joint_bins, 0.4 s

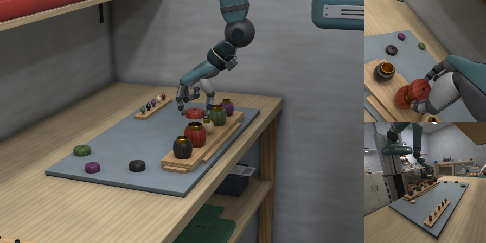R joints -9 62 129 -48 0, 451 80 130, 0 0 -100, 99 16 0, 30, tips 15 16 124, 16 77 126, 6 44 63. Torso joints 844. Base. Camera -90 1494 623, 36 -88 -33, -93 -37 -2

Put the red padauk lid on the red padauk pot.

128 137 122 125 127 40 128 128 128 128 128 128 128 128 128 128 128 128 128
